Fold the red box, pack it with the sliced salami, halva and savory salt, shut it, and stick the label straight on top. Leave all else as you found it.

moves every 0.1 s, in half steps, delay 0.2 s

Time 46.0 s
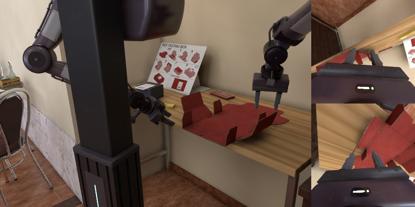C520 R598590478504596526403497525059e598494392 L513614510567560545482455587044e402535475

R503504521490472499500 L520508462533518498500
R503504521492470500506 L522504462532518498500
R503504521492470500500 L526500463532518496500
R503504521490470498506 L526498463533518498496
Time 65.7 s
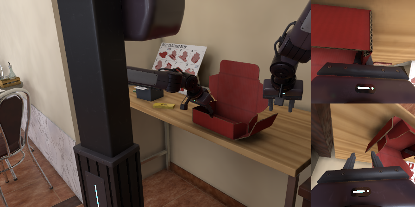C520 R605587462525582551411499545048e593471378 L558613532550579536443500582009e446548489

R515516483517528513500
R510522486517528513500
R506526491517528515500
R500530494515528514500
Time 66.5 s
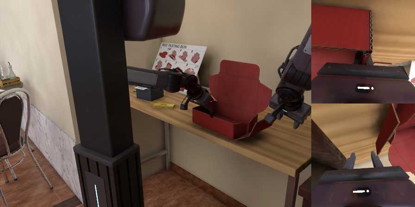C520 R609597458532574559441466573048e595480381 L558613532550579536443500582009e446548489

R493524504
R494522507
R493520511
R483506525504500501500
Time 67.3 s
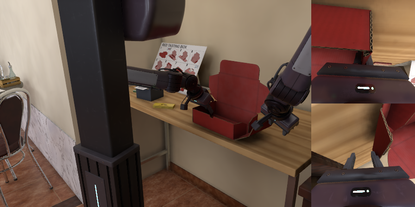C520 R603603467531571563447458574048e595489385 L558613532550579536443500582009e446548489

R454482560509500506500
R452494566509500506500
R451508564507500504500
R461522550
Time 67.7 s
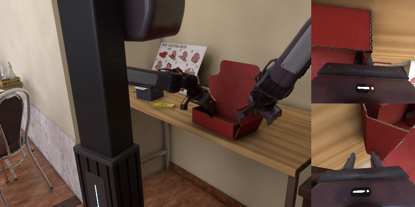C520 R593599480527568568450450571048e596494389 L557614533550579536442499582009e446548489

R473532532498500500500
R483528518487500493500
R491522504477500484497
R496518501472498480500
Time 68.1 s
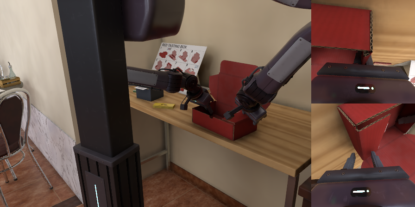C520 R587605489529569566449452572048e595504395 L557614533550579536442499582009e446548489

R496520501469498478493
R498522500469500478500
R500524498470502478485
R501524494470500478500e494528540
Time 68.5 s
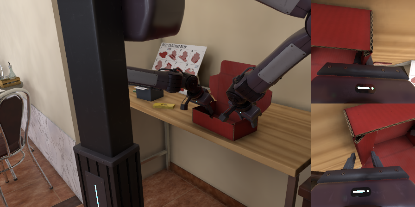C520 R587609489540577550443477579041e595509401 L558614532550579536443499582009e446548489

R502520492472500480490e495522538
R504512493479500484500
R505508489484500490490
R507504487487500493490
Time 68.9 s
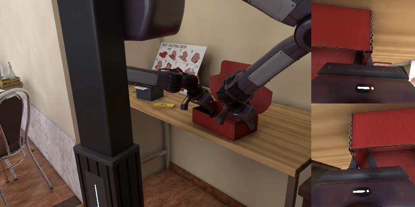C520 R587613488551578536442501581024e594514408 L558614532550579536442499582009e446548489

R507500487488502491490
R505498489488502491490
R504498491489502493491
R504498493497502497491
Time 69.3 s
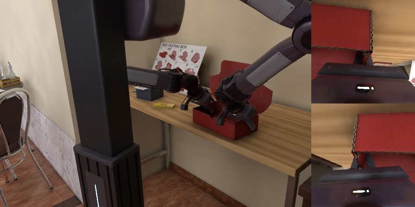C520 R589613487554578530442510581018e593515409 L558614532551578536443500582009e446548489

R502500492504502501492
R502502490511502507492
R504502493512502509500
R504500493507502504500
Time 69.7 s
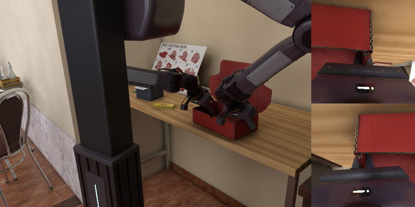C520 R588613487551579534441503581012e594514407 L558614532551578535443500582009e446548488

hold
R501500494499502498496
R501500494498500500504
hold
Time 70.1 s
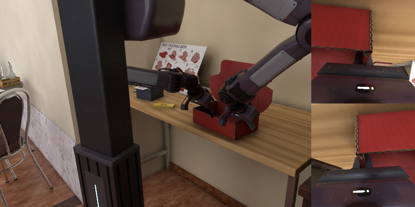C520 R589613486550579536442500582009e594513406 L558613532551578536443500582009e446548488

R501500494500500500500
hold
R500500494500500500504
hold
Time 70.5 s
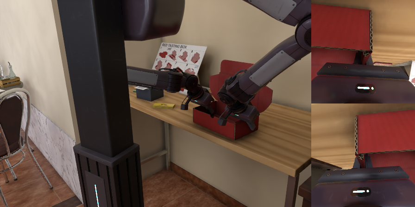C520 R589613487550579536442500581009e594513406 L558613532551579536443500582009e446548488

hold
hold
hold
R502504490 L492506508
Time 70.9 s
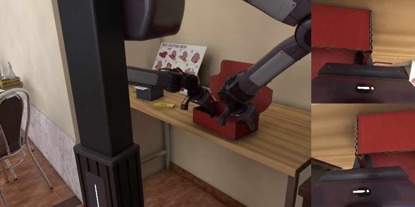C520 R589613486550579535442500582009e594513406 L558613532551579536443500582009e446548488

R505508489 L489510510
R505512487 L488512514
R508512484500500500510 L485512517500498500505
R508508484500498500505
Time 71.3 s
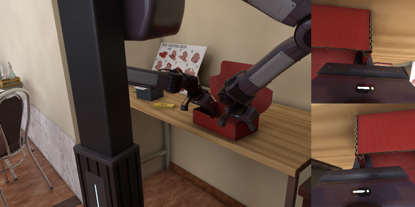C520 R589614486550579536442500582009e593514406 L558615532551579535443500582009e447548488

hold
hold
R504506491 L489510510
R505510489 L489514510
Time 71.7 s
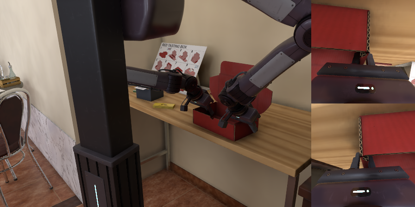C520 R589615486550579536442500581016e593514406 L558615532551578535443500582016e447548489

R505514489 L489518510500500502500
R505520489 L489524510
R505524489 L489526512
R507526489 L489530512
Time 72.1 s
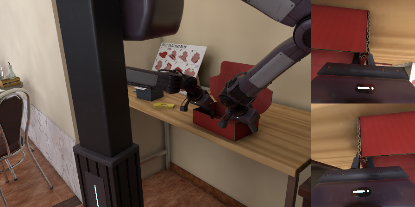C520 R589616486549579536442499582016e593514406 L558615532551579535443501582016e447547489

R507528489 L489532512
R507532489 L489536512
R507534487 L489540512
hold
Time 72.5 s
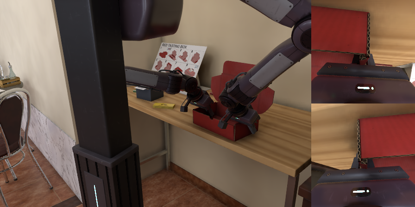C520 R589617486548580536442499582016e593514406 L558616532551579534443501582016e448547489

hold
R509532490
hold
hold
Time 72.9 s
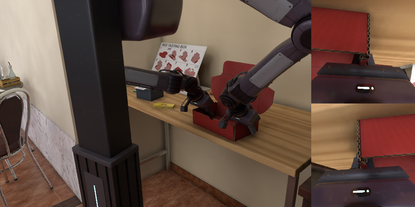C520 R589617486547581535442499582016e593514405 L558617532550580534443501582015e449547489

hold
hold
hold
hold
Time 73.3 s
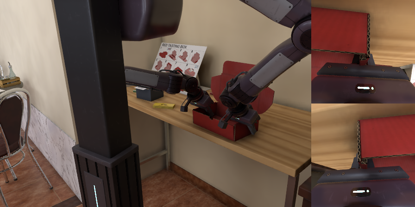C520 R589617486547581535442499582016e593515405 L558617532550580534443501582015e449547489

hold
hold
hold
hold
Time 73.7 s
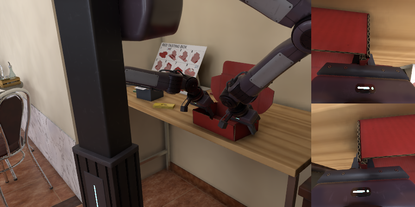C520 R589617485547581535442499581016e593515405 L558617532549580534443501582015e449547489

R508516494e500506515 L493522511
R505504495502500490508 L494508507505500497509
R502496499 L497500505
R500492502 L500496502
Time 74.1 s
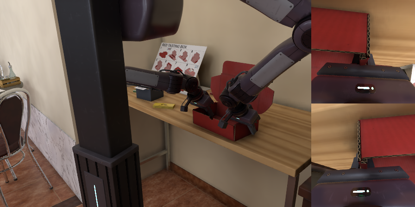C520 R589617485548581534442500582016e593514406 L557617532548581534443500582016e448548489

R500494502
R498494501 L496498499
R498478501 L496480499
R498460500 L496462499
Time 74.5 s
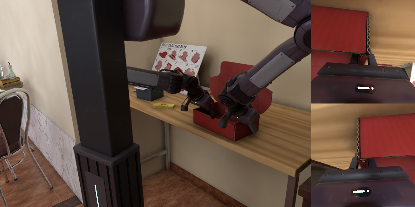C520 R589615486550579535442501581024e593514406 L558616532550579535443500582024e447548489

R498470500 L496470499
R498490500
hold
hold
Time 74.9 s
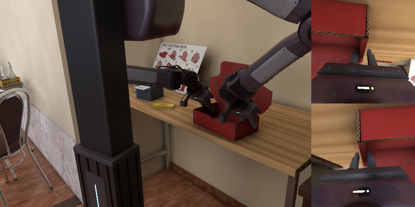C520 R589610486550579535442500581024e595511404 L557610532550579535443500582024e445548488

R498474500 L498476500
R494450499 L497450497
R495440497 L495440497
R498440493 L489440493
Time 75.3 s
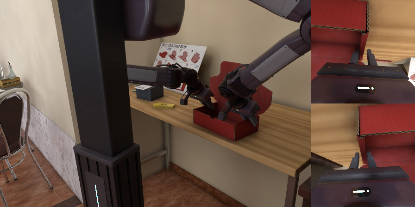C520 R589605486550579536442500581024e595509402 L558605532550579535443500582024e444548488

R510436476 L476438471
R524434454 L462436447
R533426453 L452432436
R537422462 L454436439
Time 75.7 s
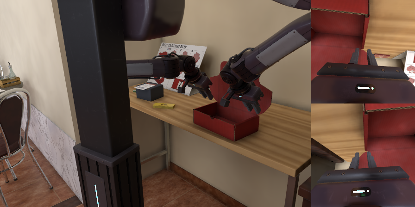C520 R592590480550579536442500581024e597498393 L553591526550579535443500582024e438548489

R536420470 L470464464
R539422475 L490490491500498500500
R553428478
R560440482
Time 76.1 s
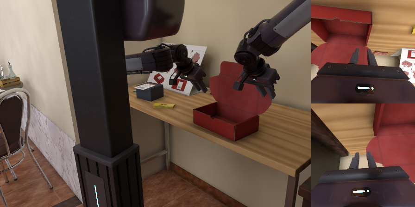C520 R600573473550579536442500581024e596479383 L547582518551579535443500582024e434547492

R538464489
R510488494
R498498500500500500500
hold
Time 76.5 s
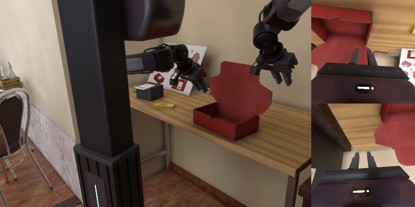C520 R609564470550579536442500581024e594470379 L547582518550579535442500582024e434547492

hold
L496498499
R496490499e499494498 L496488499e502490507
R497472497e499478498 L498472500e502474507
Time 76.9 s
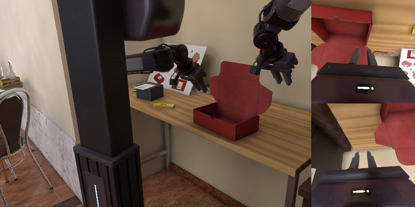C520 R609565471550579536442500581024e594471379 L547582518550579535442500582024e434547492

R498458500e500462500 L498460500e503462503
R496456499e501460502 L496458499e502458500
R496462501e501464502 L496464499e500460498
R496476501e501476502 L496476499e501472496
